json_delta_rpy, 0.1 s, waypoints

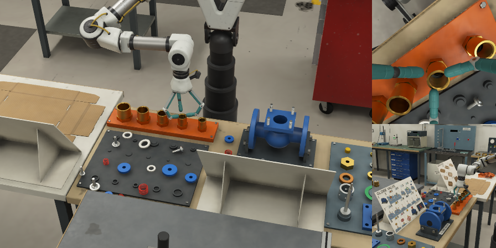R 388 -80 42, 5 1 -100, 91 42 4, 34, tips 0 -23 168, 20 12 167, -20 11 168. Base. Camera 2012 364 1445, -74 -19 -65, -24 97 -2

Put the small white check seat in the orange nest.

{"arm": {"position": {"x": 3.8, "y": -1.5, "z": 5.5}, "rotation": {"roll": -0.2, "pitch": 0.2, "yaw": 0.0}, "grip": 0.27, "thumb": {"thumb_x": 0.0, "thumb_y": -4.7, "thumb_z": 0.0}, "index": {"index_x": 7.5, "index_y": 4.0, "index_z": 3.0}, "middle": {"middle_x": -5.8, "middle_y": 3.0, "middle_z": 1.9}}, "base": {"forward": 0.0, "left": -0.4, "turn_left": 0.0}}
